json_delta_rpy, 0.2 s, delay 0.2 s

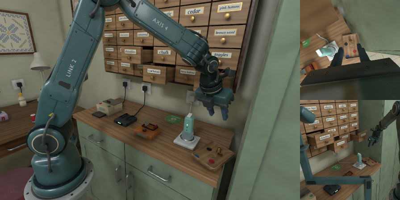R 536 39 206, 49 16 -86, 39 -92 5, 42. Camera 158 -393 443, 24 91 -34, 97 -25 2

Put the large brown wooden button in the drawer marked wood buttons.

{"arm": {"position": {"x": 4.7, "y": 2.6, "z": -42.4}, "rotation": {"roll": 1.1, "pitch": -0.6, "yaw": -1.5}}}
